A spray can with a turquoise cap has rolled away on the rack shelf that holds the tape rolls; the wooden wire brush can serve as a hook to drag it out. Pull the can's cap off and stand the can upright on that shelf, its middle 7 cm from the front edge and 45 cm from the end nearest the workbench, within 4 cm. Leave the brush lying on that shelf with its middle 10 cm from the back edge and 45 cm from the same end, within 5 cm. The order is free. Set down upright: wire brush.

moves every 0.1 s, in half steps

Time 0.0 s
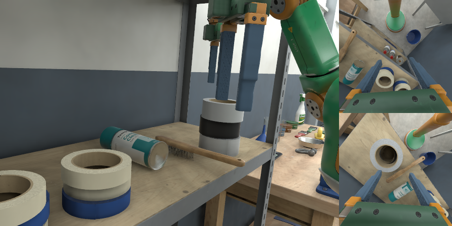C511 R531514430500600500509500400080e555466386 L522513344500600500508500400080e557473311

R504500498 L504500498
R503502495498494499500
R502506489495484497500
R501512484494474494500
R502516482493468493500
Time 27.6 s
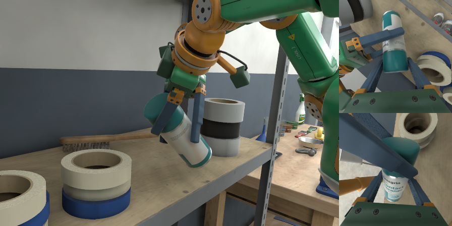C511 R507541384494589455423525558065e548471378 L498527383472574561486560421065e547482305

L504498498500500500460
L504500498500500500490
L504500498500500500490
L505500496500500500490
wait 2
L504498498
hold
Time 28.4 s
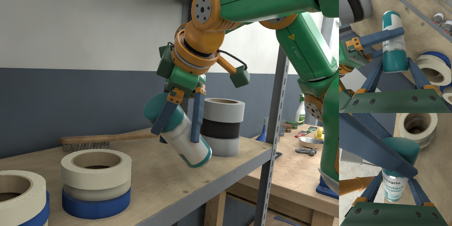C511 R507540384494589454423525558065e548471378 L498527383472574561486560421065e547482306

hold
hold
L500494493
L495488489
L490482486
L489480483
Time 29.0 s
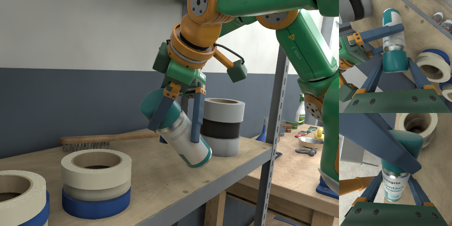C511 R507541384494589454423525558065e548472378 L496525382472574561487560421065e547482306

L484474480
L480468480
L482470481
L487478484
L495488489
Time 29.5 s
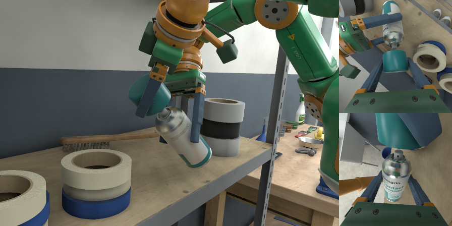C511 R507541384494589454423525558065e548471378 L491518377472574561487560421065e546485307

hold
hold
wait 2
Le489516498
Le483526496
L504500498e484528499
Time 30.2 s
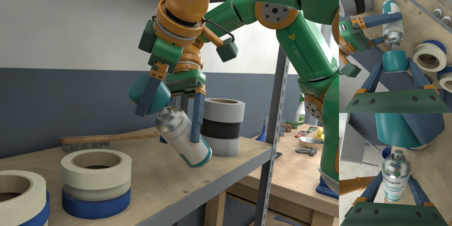C511 R507541384494589454423525558065e548471378 L491518377472574561487560421065e545487307

Le487524501
Le489524502
Le489526505
L505498496501500503500e490524508
R503496502497498505500 L503500495497502508500e492520504
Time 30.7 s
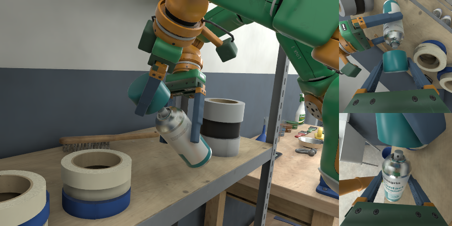C511 R507541384494589454423525558065e548471378 L491518377472574561487560421065e542493307

R503492509489492509500e491504521 L503504492490502515500
R503488517482488517500e487506537 L503508488484502521500
R503486521477486521500 L503508485480502527500
R504484519474484521500 L504514486477504531500
R505486515473482523500 L506524487477504531500
